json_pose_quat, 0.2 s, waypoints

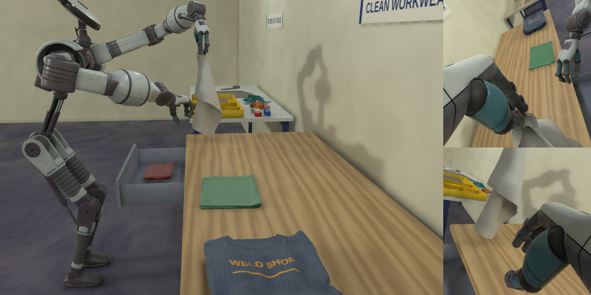R 619 -210 1010, 13 44 -89, 69 61 40, 47, tips 21 24 153, 30 91 155, 6 92 155. L 727 51 1319, 1 -3 -100, -34 94 -3, 0, tips 18 -43 154, 34 -59 154, 7 -66 155. Base. Camera 662 -2091 1417, 8 95 -29, 100 -8 0
{"right": {"position": [0.619, -0.210, 1.010], "rotation": [0.027, -0.375, -0.897, -0.232], "gripper": 0.047, "thumb": [0.021, 0.024, 0.153], "index": [0.030, 0.091, 0.155], "middle": [0.006, 0.092, 0.155]}, "left": {"position": [0.727, 0.051, 1.319], "rotation": [0.002, -0.175, 0.984, -0.015], "gripper": 0.000, "thumb": [0.018, -0.043, 0.154], "index": [0.034, -0.059, 0.154], "middle": [0.007, -0.066, 0.155]}, "base": [0.000, 0.000, 0.000]}

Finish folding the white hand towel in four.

{"right": {"position": [0.617, -0.210, 1.014], "rotation": [0.046, -0.407, -0.871, -0.271], "middle": [0.006, 0.091, 0.155]}, "left": {"position": [0.728, 0.049, 1.321], "rotation": [0.005, -0.244, 0.970, -0.014], "thumb": [0.025, -0.072, 0.143], "index": [0.028, -0.044, 0.147], "middle": [0.007, -0.055, 0.150]}}
